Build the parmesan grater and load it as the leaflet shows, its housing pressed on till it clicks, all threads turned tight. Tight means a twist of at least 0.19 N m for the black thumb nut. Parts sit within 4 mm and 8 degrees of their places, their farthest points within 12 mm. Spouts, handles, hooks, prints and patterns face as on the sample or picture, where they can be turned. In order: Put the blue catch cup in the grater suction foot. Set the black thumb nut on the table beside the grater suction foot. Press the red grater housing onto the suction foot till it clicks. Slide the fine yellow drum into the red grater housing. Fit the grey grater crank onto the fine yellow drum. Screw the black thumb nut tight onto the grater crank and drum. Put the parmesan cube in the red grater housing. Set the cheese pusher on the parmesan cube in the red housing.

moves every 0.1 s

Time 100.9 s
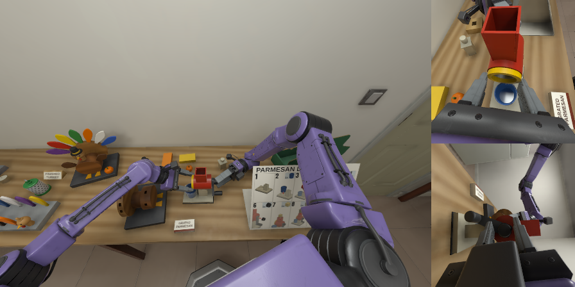C545 R499644332419507441501401487040e563566331 L472646334571569514503517402059e388606253

R500502500522499501500 L502501496460500500500e525484536
R500501501517500500461 L502500497468500500500
hold
R501500500503500500500 L501500499494500500500
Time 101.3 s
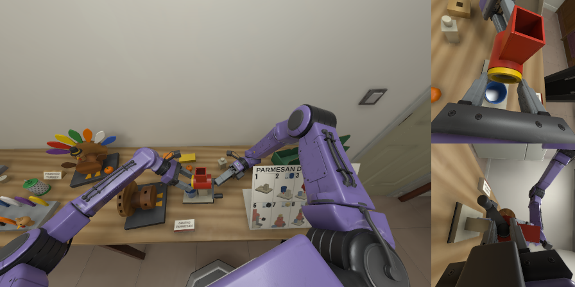C545 R499644332420517443501405470027e562560330 L472646333571570492503486401059e395602263

R501500500494500500500 L501501500511500501500
R501499500485500499500 L501501501525500501500e483510478
R501498499479500499500 L501501502535500501500
R501498499476500499500 L501500503540500501500
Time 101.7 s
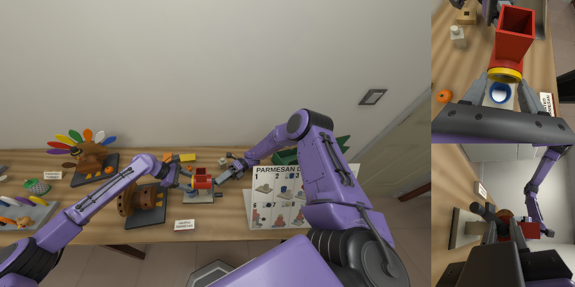C545 R499644332420509441501401484027e563564331 L472646334570571509504509400059e392603258

R501498499476501499500 L501500503542501500500e481522462
R501499500475500499500 L501500503543501500500
R501499500475500499500 L501499503543501500500e489527460
R501499500476500500500 L501499503541500501500
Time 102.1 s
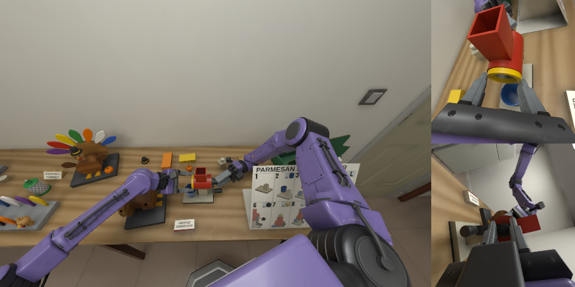C545 R499643332420494441500401511027e565572331 L472645335570561538503551414059e386609247

R501499500479500500500 L501499502537501501500
R501499500483500500500 L501499501530500500500
R501500500488500500500 L501499501520500500500
hold
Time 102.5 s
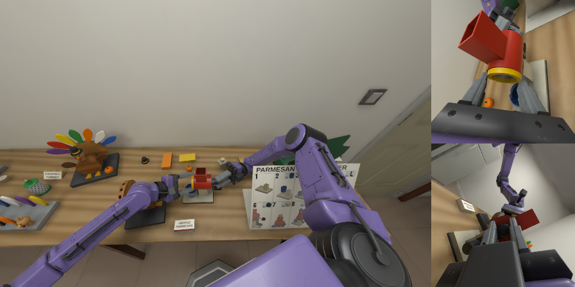C545 R499643332420484443500404528027e567578331 L472645336569548554502574433059e385615238

hold
hold
hold
hold
R501501500503500500512 L501501500498500499500
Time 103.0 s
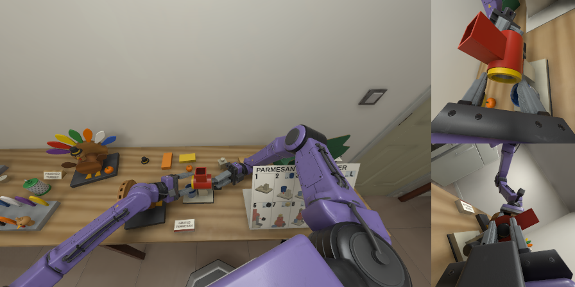C545 R499643332420483443500404530027e567578331 L472645336569547555502575434059e385615238

R501501500507500500500 L501501500493500499500e502499505
R501502500515500500500 L501502499483500499500
R501502500523500500500 L501502498473500499500
R501502500528500500500e491470500 L501502497465500499500e506483530
